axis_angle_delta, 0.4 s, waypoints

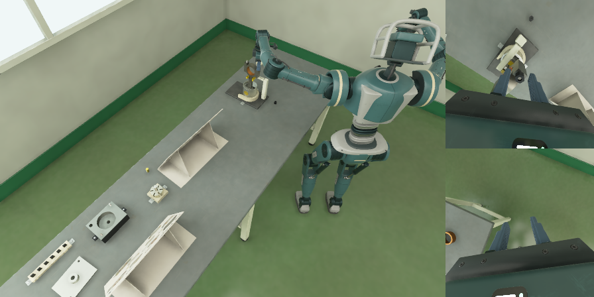R 636 -350 328, 37 1 -93, 0 -100 -1, 44. L 399 559 283, 0 0 -100, -99 13 0, 37. Base. Camera -1045 747 1409, 59 2 -81, 2 -100 -1

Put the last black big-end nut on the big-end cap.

right position: 0.0 0.0 0.0
left position: 0.0 0.0 1.3; gripper: 4.0
base: 0.0 0.0 0.0
